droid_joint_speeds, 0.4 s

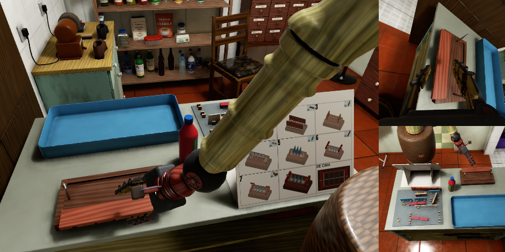R joints -51 -11 96 68 22 -17 111, 428 443 103, 51 45 -73, 83 -4 55, 63. Torso joints 266. Base. Camera -14 502 678, 71 -35 -61, -44 -90 1

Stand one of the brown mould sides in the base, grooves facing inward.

[-0.33, 0.37, -0.01, -0.04, 0.35, -0.97, -0.31, 0.52, 0.000, 0.000, 0.000, 0.000]
